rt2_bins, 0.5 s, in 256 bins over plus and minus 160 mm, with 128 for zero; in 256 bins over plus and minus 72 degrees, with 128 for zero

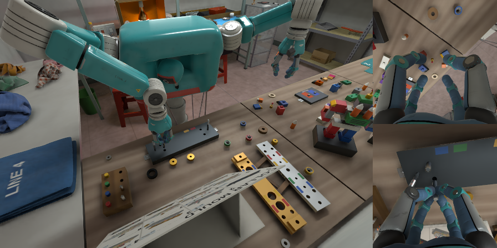R 351 -126 86, -2 0 -100, 68 74 -1, 5, tips 0 -8 122, 9 0 123, 0 10 123, -9 0 123. L 307 379 257, -1 0 -100, 0 -100 0, 40, tips 0 26 123, 27 0 123, 0 -27 123, -27 0 123. Base. Camera 803 -151 576, -71 19 -68, 29 96 -3

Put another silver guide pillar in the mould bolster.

0 127 128 123 130 126 128 255 128 128 128 128 128 128 128 128 128 128 128 128 128 128 128 128 128 128 175 128 128 128 128 128 128 128 128 128 128 128 128 128 128 128
